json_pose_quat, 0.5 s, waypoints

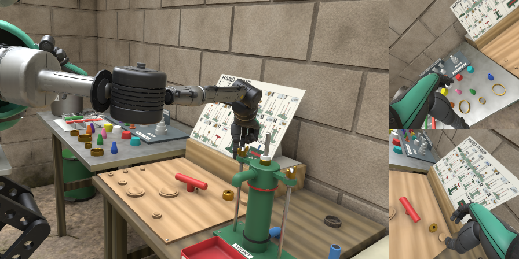R 640 -294 177, 0 4 -100, 79 61 2, 40, tips 15 19 124, 24 74 126, 6 74 125, -10 40 66, -21 39 60. L 384 349 242, 0 0 -100, -100 0 0, 96, tips 15 12 123, 21 -106 124, 4 -106 125, -12 -107 122, -28 -104 102. Camera -24 -956 501, 58 77 -27, 81 -59 6
{"right": {"position": [0.640, -0.294, 0.177], "rotation": [0.010, -0.442, -0.897, -0.017], "gripper": 0.040, "thumb": [0.015, 0.019, 0.124], "index": [0.024, 0.074, 0.126], "middle": [0.006, 0.074, 0.125], "ring": [-0.010, 0.040, 0.066], "little": [-0.021, 0.039, 0.060]}, "left": {"position": [0.384, 0.349, 0.242], "rotation": [0.000, 0.707, -0.707, 0.000], "gripper": 0.096, "thumb": [0.015, 0.012, 0.123], "index": [0.021, -0.106, 0.124], "middle": [0.004, -0.106, 0.125], "ring": [-0.012, -0.107, 0.122], "little": [-0.028, -0.104, 0.102]}}

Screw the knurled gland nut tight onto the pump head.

{"right": {"position": [0.657, -0.258, 0.052], "rotation": [-0.011, -0.436, -0.900, -0.008], "gripper": 0.041, "thumb": [0.014, 0.019, 0.124], "index": [0.024, 0.075, 0.126], "middle": [0.006, 0.075, 0.125], "ring": [-0.010, 0.041, 0.066], "little": [-0.021, 0.039, 0.059]}, "left": {"rotation": [0.000, 0.708, -0.707, 0.000]}}
